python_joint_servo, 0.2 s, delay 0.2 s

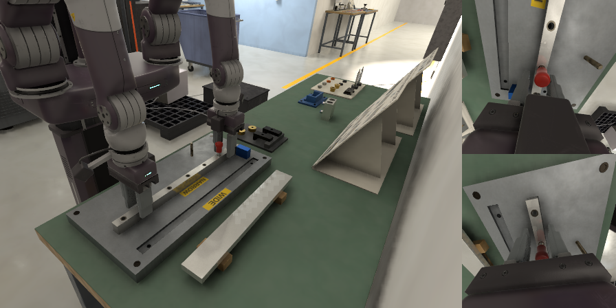R joints 1 37 15 117 0 11 -91, 391 -193 31, 0 0 -100, -100 -1 0, 36. L joints -13 31 26 108 -1 14 -75, 388 111 31, 0 0 -100, -100 -1 0, 36. Torso joints 801. Base. Camera 798 -440 453, -48 69 -54, 80 60 5
right.servo_j([0.011, 0.649, 0.264, 2.034, -0.006, 0.197, -1.584])
right.gripper.move(0.036)
left.servo_j([-0.235, 0.547, 0.461, 1.885, -0.016, 0.249, -1.311])
left.gripper.move(0.036)
torso.move(0.801)
base.move(0.000, 0.000, 0.000)

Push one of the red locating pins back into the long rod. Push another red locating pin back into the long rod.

right.servo_j([-0.059, 0.571, 0.235, 2.065, 0.001, 0.274, -1.521])
left.servo_j([-0.301, 0.489, 0.419, 1.895, -0.008, 0.342, -1.254])
